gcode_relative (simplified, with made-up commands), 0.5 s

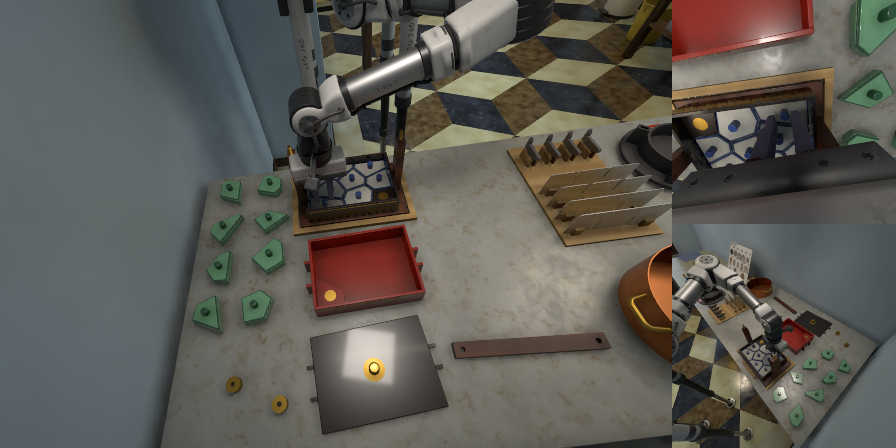R 585 -141 82, 1 0 -100, 10 -100 0, 21. Base. Camera 1039 -104 623, -56 -2 -83, 9 99 -9

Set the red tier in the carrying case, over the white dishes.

G91 G1 X99.3 Y25.8 Z34.8 A0.0 B-0.1 C-43.5 S28.0
